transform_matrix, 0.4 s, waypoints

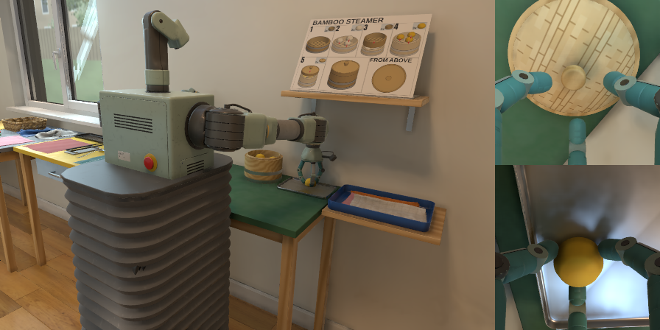R 657 -222 23, -2 -3 -100, -86 51 0, 42, tips 0 -28 147, 26 15 147, -25 14 147. L 641 421 93, 0 0 -100, 51 86 0, 54, tips 0 35 147, 30 -17 146, -30 -18 147. Base. Camera -643 -717 484, 81 51 -28, 54 -84 3
right matrix: -0.507 -0.862 -0.019 0.657 -0.861 0.507 -0.032 -0.222 0.038 0.000 -0.999 0.023; gripper: 0.042; thumb: 0.000 -0.028 0.147; index: 0.026 0.015 0.147; middle: -0.025 0.014 0.147
left matrix: -0.859 0.511 0.004 0.641 0.511 0.859 -0.003 0.421 -0.005 0.000 -1.000 0.093; gripper: 0.054; thumb: 0.000 0.035 0.147; index: 0.030 -0.017 0.146; middle: -0.030 -0.018 0.147
base: 0.000 0.000 0.000

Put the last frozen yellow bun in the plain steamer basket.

right matrix: -0.507 -0.862 -0.018 0.651 -0.861 0.507 -0.032 -0.216 0.037 0.000 -0.999 0.046; gripper: 0.028; thumb: 0.000 -0.023 0.145; index: 0.020 0.011 0.145; middle: -0.020 0.011 0.145
left matrix: -0.859 0.511 0.013 0.641 0.511 0.860 0.002 0.421 -0.010 0.008 -1.000 0.094; gripper: 0.055; thumb: 0.000 0.036 0.147; index: 0.030 -0.018 0.146; middle: -0.031 -0.018 0.146
